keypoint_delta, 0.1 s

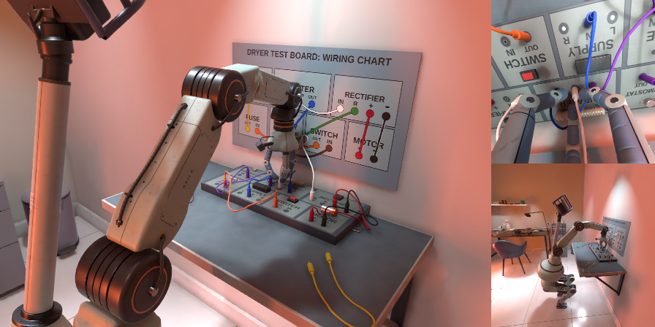R 114 433 1009, 0 100 0, -15 0 99, 21, tips 0 -18 146, 16 10 147, -16 9 147. Base. Camera 505, 0 36 93, 100 -1 0

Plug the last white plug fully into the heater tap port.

R500499500498501509501500492t500505500i496497500m504497500
